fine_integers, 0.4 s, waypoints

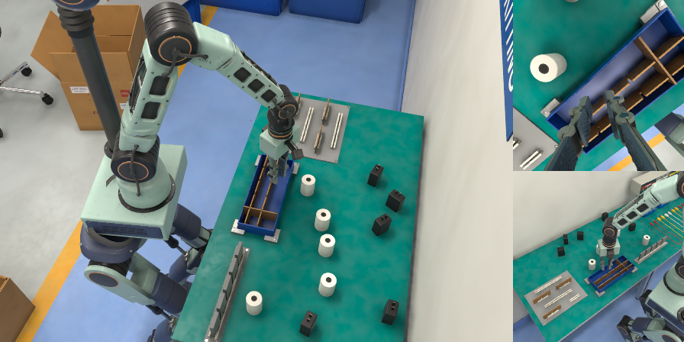R 370 133 889, 0 0 -100, -60 -80 0, 22. Base. Camera 405 -733 2000, -7 61 -79, 99 11 0
37002,13300,88946,29792,-9964,-47,2198,0,0,0

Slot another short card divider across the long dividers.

41670,21969,88751,26874,-16352,52,2200,-15,-14,0
